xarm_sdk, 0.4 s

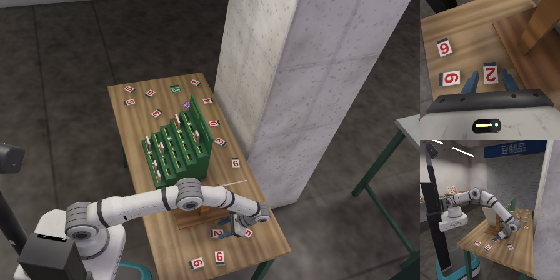R 241 -526 44, -11 63 -77, 99 16 0, 52. Base. Camera -536 -404 1572, 64 0 -77, 13 -99 11
arm.set_servo_cartesian([241.3, -525.8, 44.2, -179.8, -40.0, 99.2])
arm.set_gripper_position(400)
base.move(0.0, 0.0, 0.0)

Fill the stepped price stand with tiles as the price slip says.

arm.set_servo_cartesian([241.5, -525.3, 28.0, -179.9, -40.4, 99.8])
